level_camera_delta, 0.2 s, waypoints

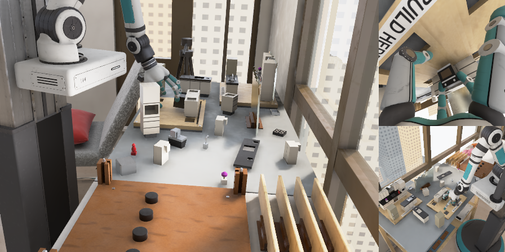R -63 469 1437, 49 87 -3, 87 -49 -8, 71, tips 0 -43 147, 112 -36 130, 26 35 146, -26 36 146, -113 -37 129. Base. Camera 518, 1 37 93, 100 -4 0

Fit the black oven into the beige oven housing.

R505499500500500500485t500500500i500500500m486497497r513497497l499500500 B500500500
